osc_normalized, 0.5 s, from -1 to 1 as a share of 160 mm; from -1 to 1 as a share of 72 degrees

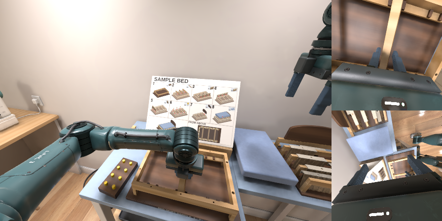R 548 -258 350, 0 0 -100, -100 0 0, 110. L 429 44 74, 26 0 -97, 2 -100 0, 33. Base. Head 16 29. Camera 117 24 503, 84 24 -48, 27 -96 0

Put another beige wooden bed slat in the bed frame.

[0.000, 0.000, 0.000, 0.000, 0.000, 0.000, -1.00, 0.158, 0.288, 0.222, 0.000, -0.001, 0.007, 0.40, 0.000, 0.000, 0.000, 0.000, 0.000]
